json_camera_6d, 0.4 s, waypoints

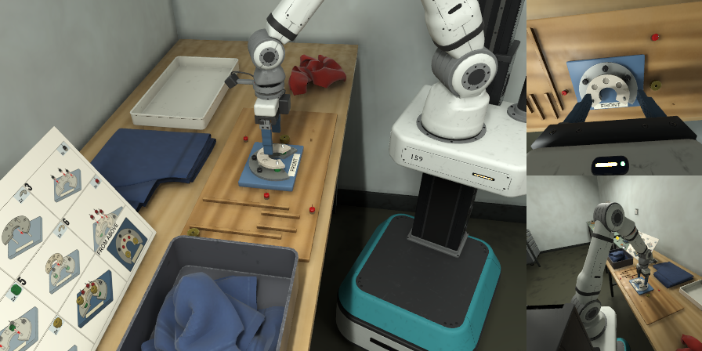R 22 -89 1135, 7 78 62, 22 -62 76, 83. Base. Camera 721, -6 -78 -62
{"arm": {"position": [0.022, -0.089, 1.135], "rotation": [-0.974, -0.082, 0.213, 0.217, -0.617, 0.756], "gripper": 0.083}, "base": [0.000, 0.000, 0.000]}

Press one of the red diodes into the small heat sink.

{"arm": {"position": [-0.020, -0.132, 1.198], "rotation": [-0.972, -0.093, 0.215, 0.225, -0.620, 0.751], "gripper": 0.025}, "base": [0.000, 0.000, -0.001]}
